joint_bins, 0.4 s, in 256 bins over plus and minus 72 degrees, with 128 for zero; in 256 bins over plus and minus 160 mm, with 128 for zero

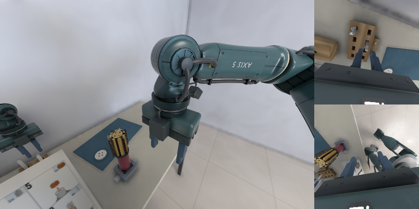R joints 117 29 -83 122 -59 94 141, 287 -63 304, 0 1 -100, -71 -70 -1, 64. L joints 107 63 -119 74 -78 78 -123, 496 477 123, 0 0 -100, 76 -65 0, 24. Torso joints 317. Base. Head -9 29. Camera 119 -13 531, 86 -13 -49, -15 -99 0

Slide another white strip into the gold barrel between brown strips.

128 128 128 128 128 128 128 147 126 127 128 127 128 126 128 55 128 128 128 128 128 128
